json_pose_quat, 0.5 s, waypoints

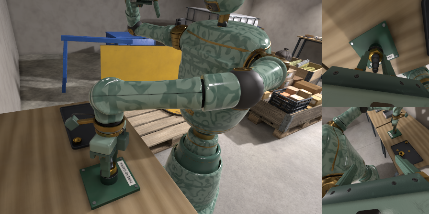R 301 -239 389, 13 77 -62, 98 -20 -4, 110. L 625 204 61, 0 1 -100, -69 -72 -1, 35. Camera 763 568 476, -53 -69 -50, -83 54 13
{"right": {"position": [0.301, -0.239, 0.389], "rotation": [0.290, -0.704, -0.562, -0.325], "gripper": 0.110}, "left": {"position": [0.625, 0.204, 0.061], "rotation": [0.004, -0.928, 0.371, 0.001], "gripper": 0.035}}

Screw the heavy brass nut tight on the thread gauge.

{"right": {"position": [0.301, -0.240, 0.389]}, "left": {"position": [0.628, 0.204, 0.062], "rotation": [0.003, -0.586, 0.810, 0.005], "gripper": 0.028}}
